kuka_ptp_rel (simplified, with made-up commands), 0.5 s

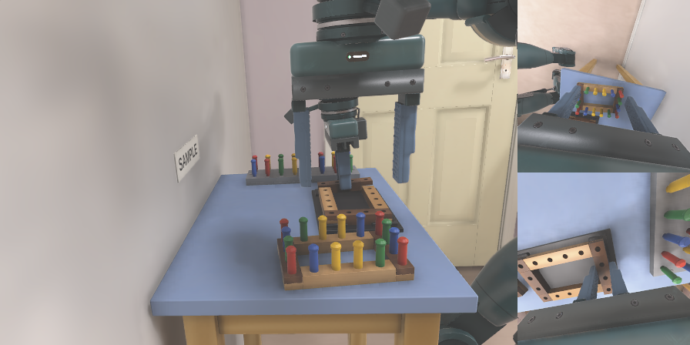R joints 95 42 -116 118 -94 69 -105, 361 -159 772, -7 0 -100, 0 -100 0, 21. L joints 103 46 -102 117 -83 84 -21, 398 168 891, 0 1 -100, 100 0 0, 80. Torso joints 307. Base. Camera 456 524 1001, 9 -95 -29, -99 -7 -7

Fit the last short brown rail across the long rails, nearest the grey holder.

R: PTP_REL {A1 -0.61, A2 0.58, A3 -1.04, A4 2.36, A5 -5.54, A6 -1.57, A7 3.54}
R: GRIP(0.0)
